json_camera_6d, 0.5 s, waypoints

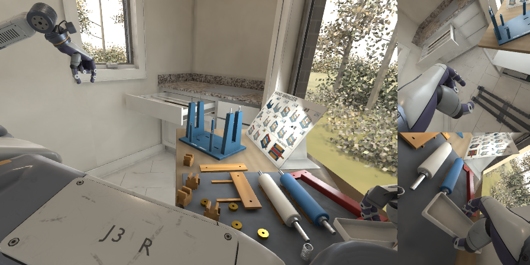R 388 206 432, 20 92 33, 5 -35 94, 53, tips 15 13 124, 24 81 125, 6 81 125, -10 43 56, -22 42 51. L -437 -204 800, -4 94 35, -44 29 -85, 25, tips 15 -19 124, 15 -75 125, 6 -43 74, -10 -41 66, -22 -39 60. Base. Camera 1258, 4 -94 -35
{"right": {"position": [0.388, 0.206, 0.432], "rotation": [-0.977, 0.174, 0.120, 0.053, -0.349, 0.936], "gripper": 0.053, "thumb": [0.015, 0.013, 0.124], "index": [0.024, 0.081, 0.125], "middle": [0.006, 0.081, 0.125], "ring": [-0.010, 0.043, 0.056], "little": [-0.022, 0.042, 0.051]}, "left": {"position": [-0.437, -0.204, 0.800], "rotation": [0.896, 0.188, -0.403, -0.443, 0.294, -0.847], "gripper": 0.025, "thumb": [0.015, -0.019, 0.124], "index": [0.015, -0.075, 0.125], "middle": [0.006, -0.043, 0.074], "ring": [-0.010, -0.041, 0.066], "little": [-0.022, -0.039, 0.060]}, "base": [0.000, 0.000, 0.000]}

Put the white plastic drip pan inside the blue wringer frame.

{"right": {"position": [0.388, 0.206, 0.432], "rotation": [-0.977, 0.176, 0.119, 0.051, -0.349, 0.936], "gripper": 0.038, "thumb": [0.016, 0.028, 0.122], "index": [0.024, 0.073, 0.124], "middle": [0.006, 0.073, 0.123], "ring": [-0.010, 0.043, 0.056], "little": [-0.022, 0.042, 0.051]}, "left": {"position": [-0.437, -0.204, 0.801], "rotation": [0.896, 0.188, -0.403, -0.443, 0.293, -0.847], "gripper": 0.025, "thumb": [0.015, -0.019, 0.124], "index": [0.016, -0.075, 0.125], "middle": [0.006, -0.043, 0.075], "ring": [-0.010, -0.041, 0.066], "little": [-0.021, -0.039, 0.060]}, "base": [0.032, 0.030, -0.061]}
